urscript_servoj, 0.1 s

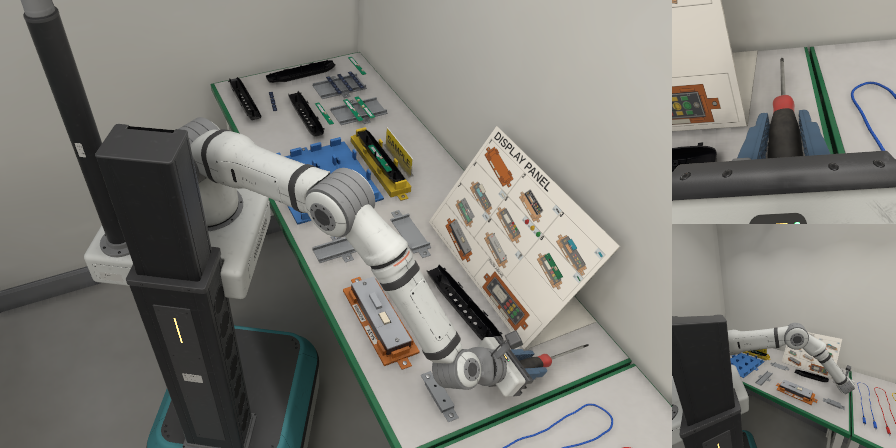R joints 121 73 66 89 52 49, -182 -741 41, 46 -75 -47, -85 -52 1, 33. Torso joints 543. Base. Camera -924 -444 1127, 70 10 -70, 15 -99 0
servoj([2.1129, 1.2670, 1.1437, 1.5589, 0.8996, 0.8504])
rq_move(179)
set_torso([0.543])
set_base([0.000, 0.000, 0.0000])

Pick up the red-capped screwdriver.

servoj([2.1069, 1.1779, 1.1731, 1.5185, 0.8996, 0.8810])
rq_move(255)
set_base([0.000, 0.000, -0.0007])
